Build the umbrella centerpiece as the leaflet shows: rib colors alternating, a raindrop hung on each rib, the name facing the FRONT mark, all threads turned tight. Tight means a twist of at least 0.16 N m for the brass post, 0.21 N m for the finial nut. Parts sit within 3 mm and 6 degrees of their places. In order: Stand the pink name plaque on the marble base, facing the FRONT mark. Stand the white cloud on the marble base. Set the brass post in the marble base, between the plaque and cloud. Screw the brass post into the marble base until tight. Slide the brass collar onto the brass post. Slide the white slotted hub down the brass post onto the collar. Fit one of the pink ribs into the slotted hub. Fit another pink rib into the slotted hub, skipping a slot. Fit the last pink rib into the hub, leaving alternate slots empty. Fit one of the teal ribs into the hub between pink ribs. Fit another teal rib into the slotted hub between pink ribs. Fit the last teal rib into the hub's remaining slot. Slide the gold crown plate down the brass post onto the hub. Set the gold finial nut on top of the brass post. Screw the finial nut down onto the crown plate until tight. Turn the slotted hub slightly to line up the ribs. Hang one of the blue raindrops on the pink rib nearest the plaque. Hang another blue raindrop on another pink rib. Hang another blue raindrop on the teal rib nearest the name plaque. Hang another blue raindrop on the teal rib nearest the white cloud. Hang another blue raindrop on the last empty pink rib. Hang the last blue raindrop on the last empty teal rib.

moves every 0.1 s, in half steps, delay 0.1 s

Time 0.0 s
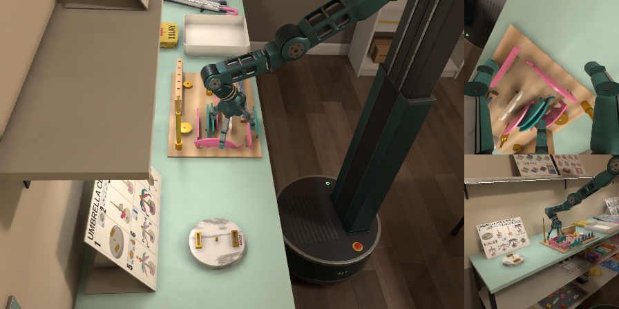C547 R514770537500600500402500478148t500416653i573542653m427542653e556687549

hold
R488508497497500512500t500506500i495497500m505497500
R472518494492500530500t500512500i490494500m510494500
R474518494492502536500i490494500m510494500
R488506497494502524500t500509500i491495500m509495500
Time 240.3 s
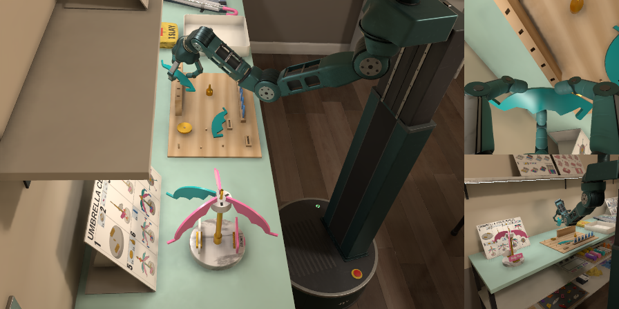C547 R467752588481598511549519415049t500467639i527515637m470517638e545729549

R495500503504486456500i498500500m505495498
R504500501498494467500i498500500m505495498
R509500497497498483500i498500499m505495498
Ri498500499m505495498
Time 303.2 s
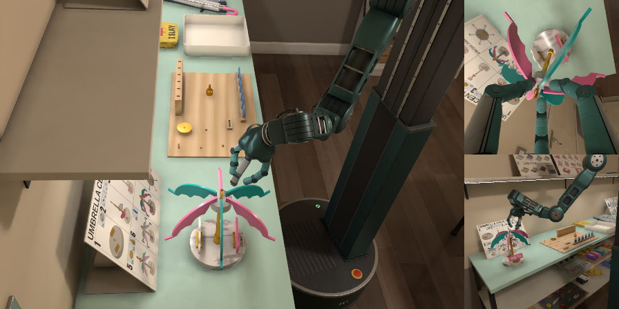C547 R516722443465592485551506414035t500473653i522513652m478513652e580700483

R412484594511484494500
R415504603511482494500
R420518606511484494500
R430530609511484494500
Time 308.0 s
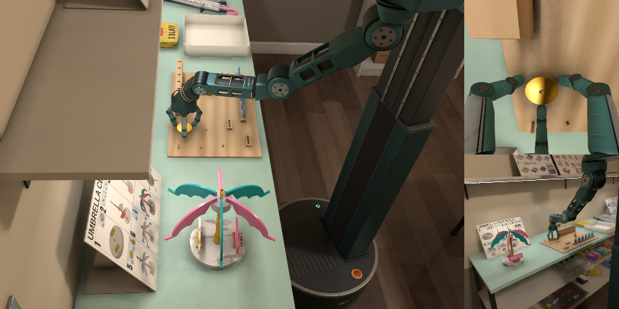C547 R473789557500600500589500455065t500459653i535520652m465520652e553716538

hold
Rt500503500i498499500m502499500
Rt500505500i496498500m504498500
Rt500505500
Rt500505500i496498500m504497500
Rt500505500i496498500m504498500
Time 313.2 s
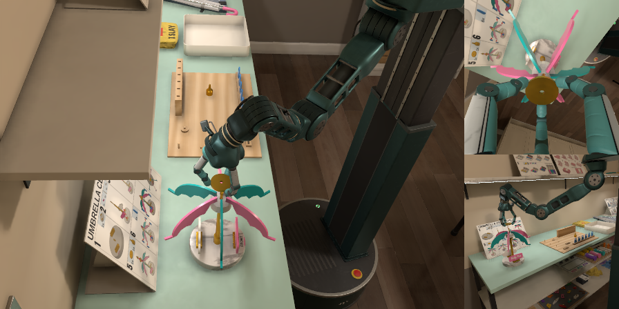C547 R505719433500600500600500503051t500467652i530517652m471517652e561698473

R500502500
R504514503
R505528505500498500500
R505536505
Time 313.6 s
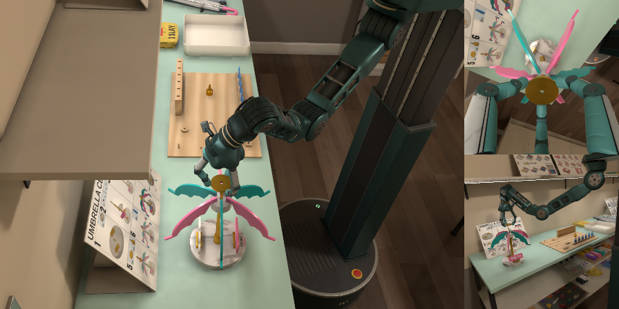C547 R506720434500600500600500503051t500467652i530517652m471517652e561699473

R502536502
R502526500
R500520500
R500516500
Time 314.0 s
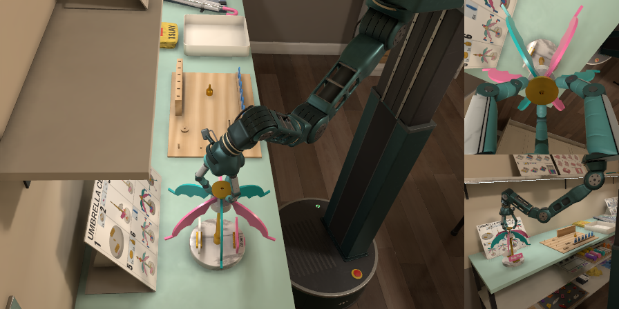C547 R506727434500600500600500504051t500467652i530517652m471517652e563703475

R500520502
R500520502
R500516500
R500508500
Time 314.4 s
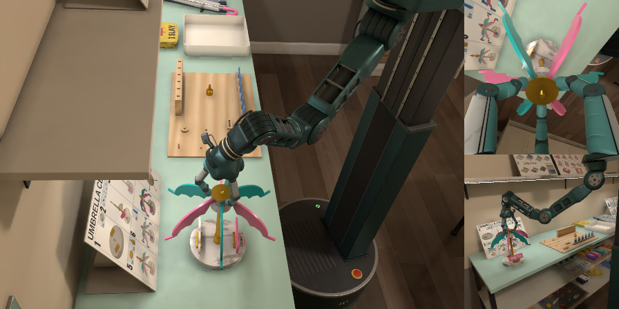C547 R506731434500600500600500504051t500467652i530517652m471517652e564705476

hold
hold
R500504500502500500500t500506499i492495498m508496498
Rt500502499i497498499m503499499
Rt500499500i501500500m499500500
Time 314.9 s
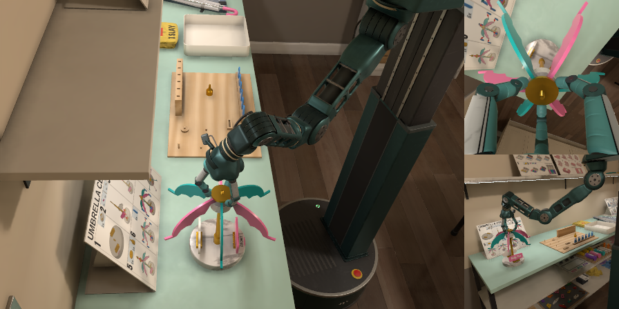C547 R506731434500600500600500504051t500467652i530517652m471517652e564706476

Rt500499500i501501500m499501500
Rt500498500i502501500m499501500
Rt500498500i502501500m498501500
Rt500496500i503502500m496502500
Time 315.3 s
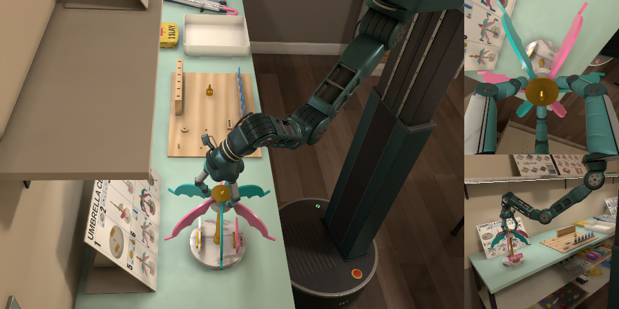C547 R506731434500600501600500504055t500465652i531518652m469518652e564706476

R500498500t500496500m497502500
hold
hold
R500498500
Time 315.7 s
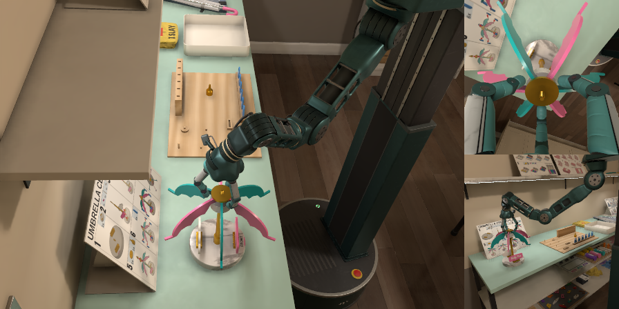C547 R506731434500600501600500504062t500460652i534520652m466520652e564706476

R500490500
R500480500
R500464500
R500452500
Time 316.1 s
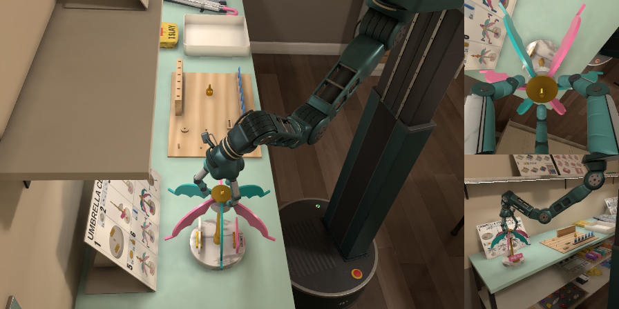C547 R506729434500600501600500504063t500460652i534520652m466520652e564705476

R500458500
R500470500
R500486500
hold
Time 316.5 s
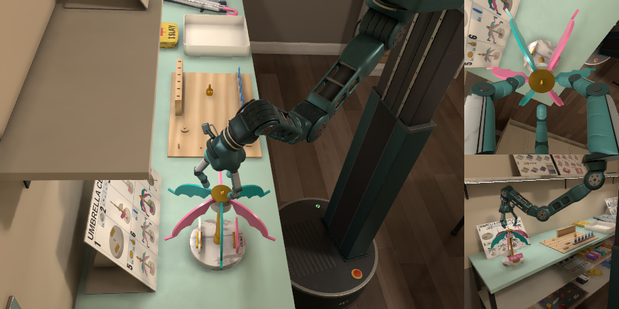C547 R506721434500600501600500504063t500460652i534520652m466520652e562701474

hold
hold
R494490509493502507500t500505500i496497500m505497500
R484478520485504516500t500511500i491495500m509495500
R468462545479506525500t500512500i490494500m510494500
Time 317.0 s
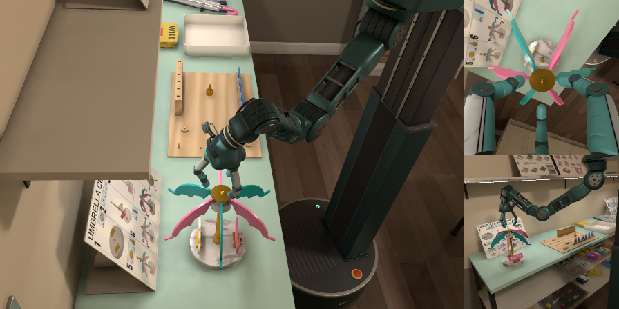C547 R506720434498600499600502504062t500461652i534520652m466520652e562701474

R452452567476508530500t500501500i498499500m502499500
R440448589476512532500t500505498i494496498m507496498
R434450600480514531500t500503500i497498500m503498500
R434456608487514528500t500504499i496498499m504498499
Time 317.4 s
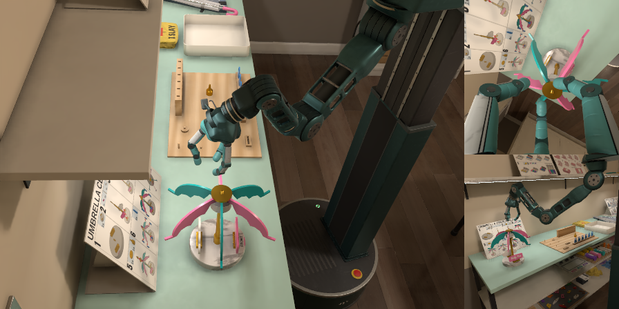C547 R496711446478596484598522496045t500469652i527515652m474515652e560708483

R438464611491516527500t500505499i495497498m505497498
R443472614494516523500t500499501i501501501m499500501
R447478618496518522500t500502500i498499500m503498500
R452484623499518518500t500498501i502501502m498501502
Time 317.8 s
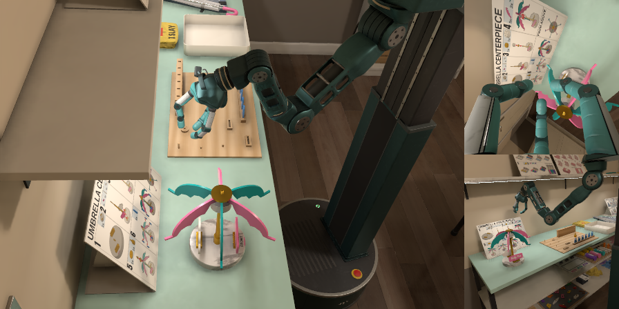C547 R483703468458589480591539484032t500475651i521512650m479512651e556713495

R457492626501518516500
R463500628504518513500
R469508629506518511500
R475514630507520507500
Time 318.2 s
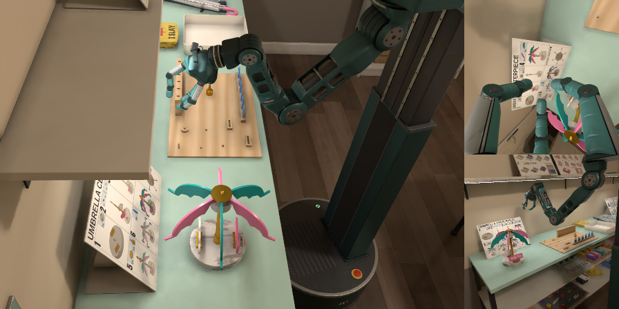C547 R474701494447583486583549473036t500473652i523513652m478513653e554716508

R481522629505520505500
R488530628506520503500
R492538627506518499500
R498544626507518497500
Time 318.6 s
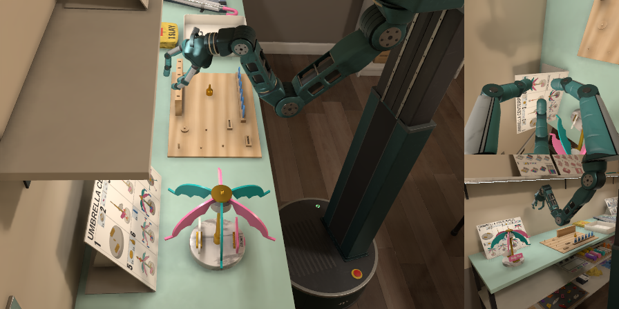C547 R469705521442581497577553464036t500473652i523513652m477513653e556720521

R505548623507518495500
R509554619505518493500
R514560616504518491500
R518566615502518490500
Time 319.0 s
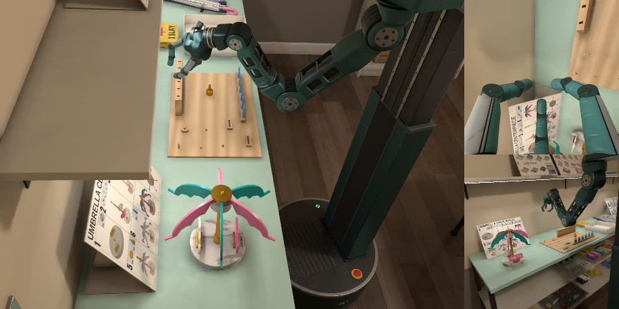C547 R470715546445583507574552457036t500473652i523513652m477513653e560724531

R523570612502518488500
R526572608500516486500
R530576605501516484500
R533578601499516484500
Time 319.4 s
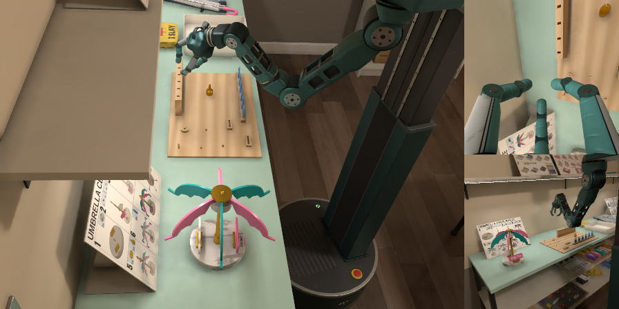C547 R474729570454588514572546448036t500473652i523513652m477513653e565726539

R536580598497516483500
R538584596495516483500
R540586592493516481500
R541590589490514478500
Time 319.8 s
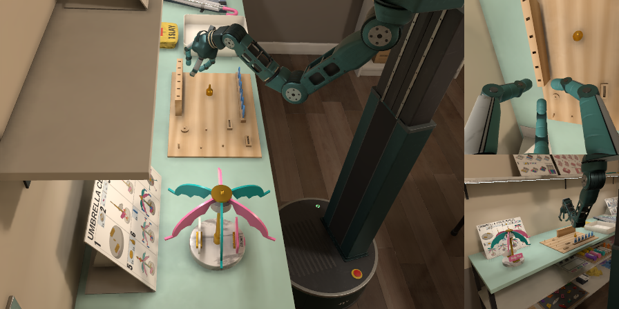C547 R482746590467593516571536439036t500473652i523513652m477513653e568727546

R542590585488514476500
R541588576484514473500
R537582565483512473500
R525560545484508475500
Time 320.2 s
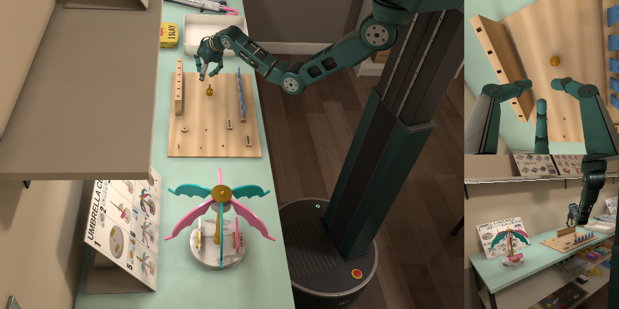C547 R491765607485598510569517430036t500473652i523513652m477513653e567723555

R514538525487504479500
R506516509492502488500
R504506501
hold
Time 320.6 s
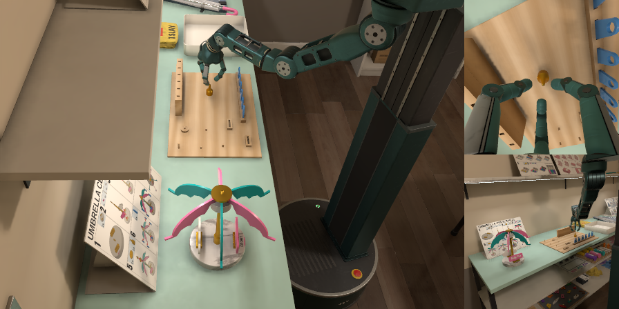C547 R495774614499600500568500426036t500473652i523513652m477513653e561715563

hold
R500522498502500498500
R503546496
R503558496
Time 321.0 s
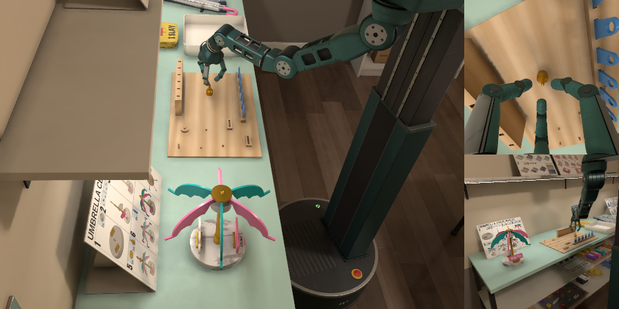C547 R495775614500600500567500426036t500473652i523513652m477513653e561715563

R500554498
R500540500
R500526500
R500516500
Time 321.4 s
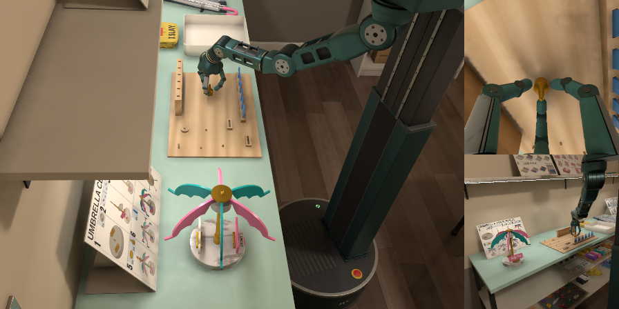C547 R495786613501600500568500426036t500473652i523513652m477513653e560713563

R500512500
R500506500
hold
hold
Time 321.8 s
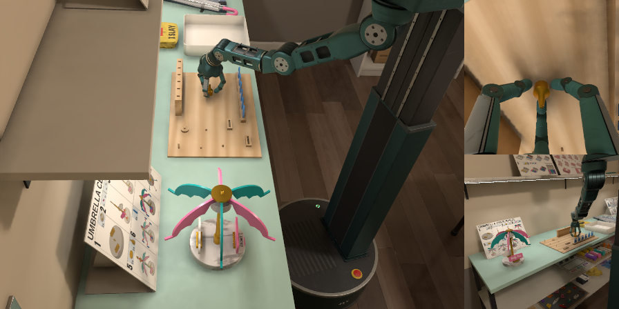C547 R495789613500600501568500426036t500473652i523513652m477513653e559712564

Rt500504500i496498500m505497500
hold
Rt500504500i496498500
Rt500504500i496497500m505497500
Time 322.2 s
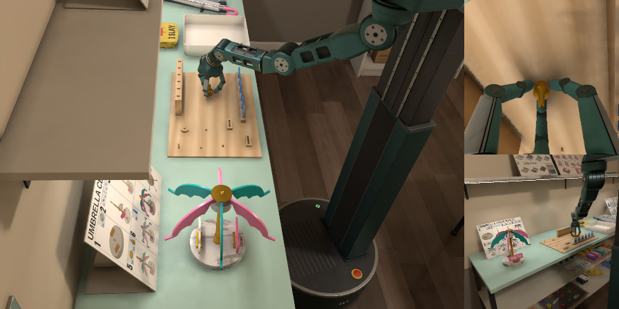C547 R495789613500600501567500426029t500476652i520512652m481511653e559712564

Rt500504500i496498500m505497500
Rt500504500i496497500m505497500
Rt500502499i496498498m504498498
Rt500507497i490494495m510494494
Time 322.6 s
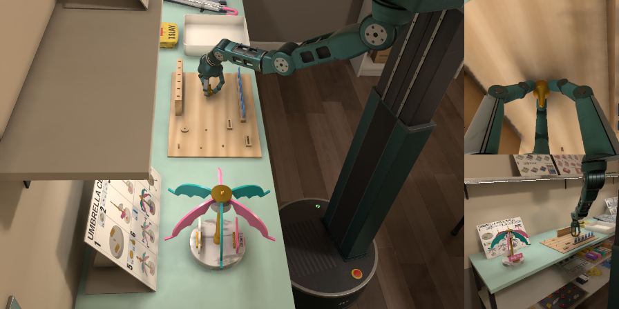C547 R495788613500600501568500426024t500479653i518510653m483510654e559712564

Rt500511494i485491491m516491490
Rt500513494i484491491m517490490
R500494500t500508496i489494494m511494494
R500482500
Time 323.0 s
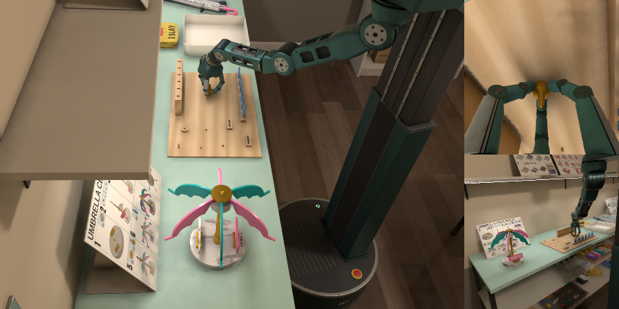C547 R495789613500600501567500426021t500480652i517510652m485509652e559712564

R500466500
R500450500t500508497
R500446500
R500454498
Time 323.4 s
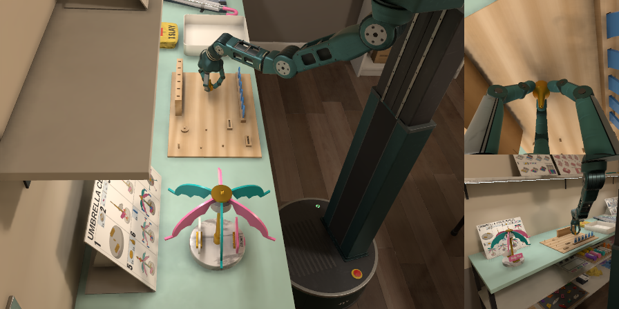C547 R495781613500600501567501426022t500480652i517510652m484509652e561714563

R500474498
hold
R500496500
hold
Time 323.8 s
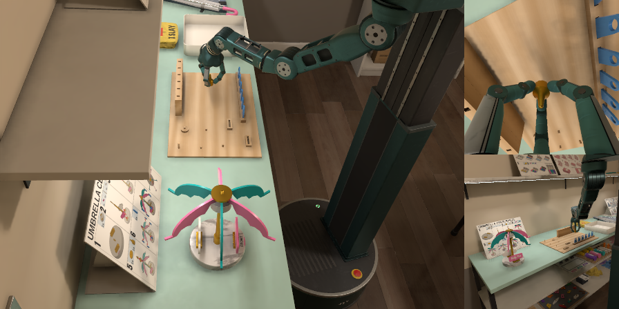C547 R495776613500600501568500426022t500480652i517510652m484509652e562715562

hold
R500500500
R500496500
R500484500e500484502
R500468500e500466500
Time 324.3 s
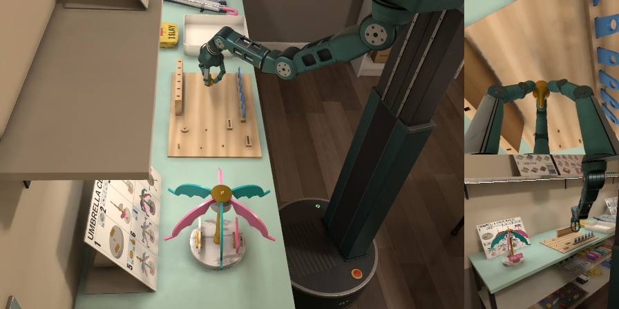C547 R495776613500600501567500426022t500480652i517510652m484509652e562715562

R500452500e500454502
R500442500e500454500
R500446500e500456500
R500452500e500456500
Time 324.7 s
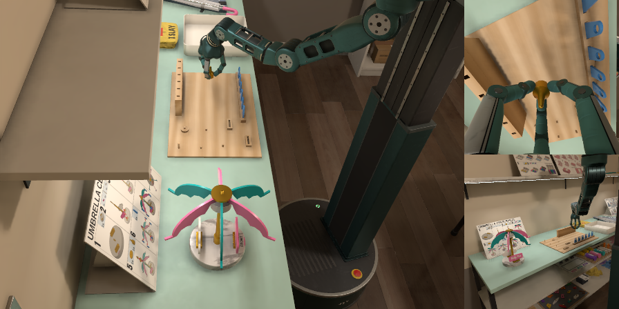C547 R495765613500600501567501426022t500480652i517510652m484509652e562707562

R500458498e500456500
R500456500e500454500
R500460500e500454500
R500468500i490493495m511493494e500454502
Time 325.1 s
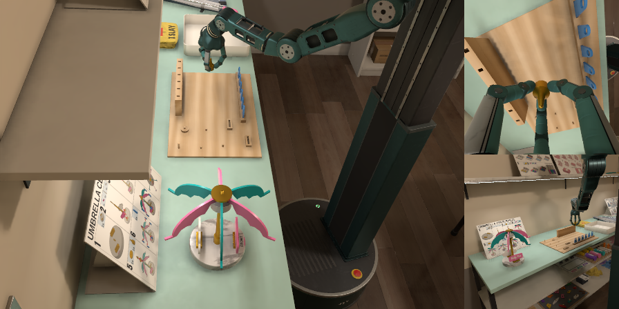C547 R495757613500600501568500426022t500480652i517510652m484509652e562698562

Re500472500
R500494500
hold
R500498500
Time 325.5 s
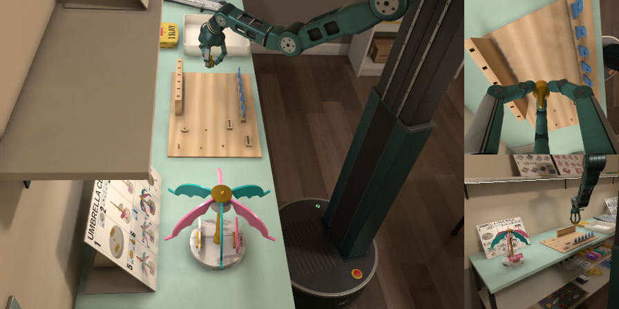C547 R495754613500600501567500426022t500480652i517510652m484509652e561692562

hold
R500498498
R494496489500498500500
R484494475500494500500
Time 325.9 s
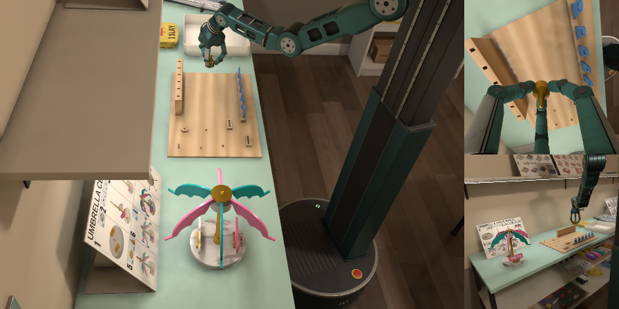C547 R495753613500600501568500426022t500480652i517510652m484509652e561693562

R471488446500490500500i490493495m510493494
R459482420500488500500i490493495m510493494
R453478396500484500500i491493495m510493494
R453476384500482500500i491493495m510493494
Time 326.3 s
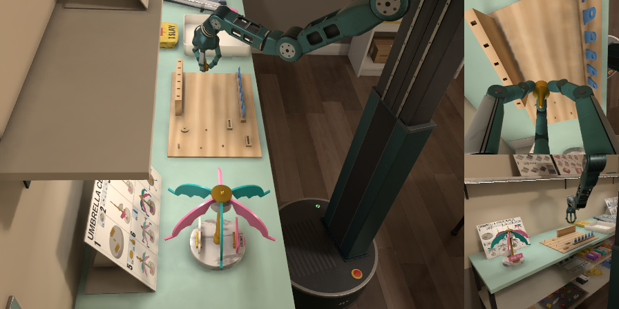C547 R489751601500600501573500431022t500480652i517510652m484509652e560694557

R459476375500482500500i491493495m510493494
R465474374500482500500i490493495m510493494
R474474373500482500500i490493495m510493495
R478474372498480500500t500509496i490492495m511492495
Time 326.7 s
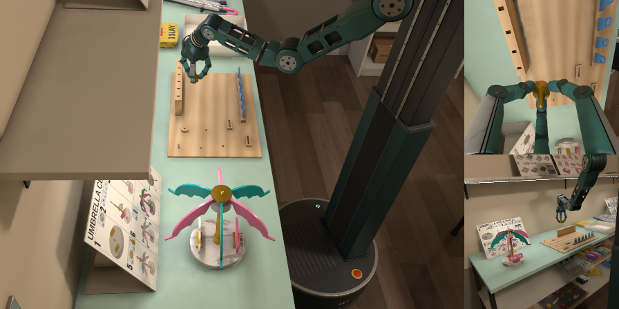C547 R481746575500600501581501441022t500480652i517510652m484509652e558697546

R486476372498480500500t500508496i491493495m510493495
R492476371498480500500t500510496i489492494m512491494
R501474370500482500500t500508496i490493495m510492494
R505472371500482500500t500509496i490492495m511492494
